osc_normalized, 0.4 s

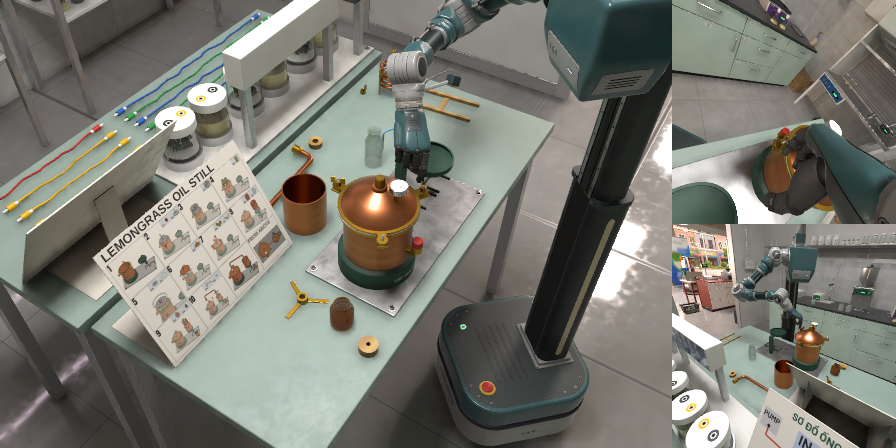R 352 -62 222, 0 0 -100, 9 100 0, 39, tips 15 8 125, 16 80 125, 6 43 74, -10 40 66, -21 39 60. Base. Camera 744 1029 1250, -13 -68 -73, -98 20 -1

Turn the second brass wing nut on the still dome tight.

[0.023, 0.008, 0.002, 0.000, 0.000, 0.000, 0.22, 0.000, 0.000, 0.000, 0.000, 0.033, 0.003, 0.000, 0.000, 0.000, 0.000, 0.000, 0.000, 0.000, 0.000, 0.000, 0.000, 0.000, 0.000]
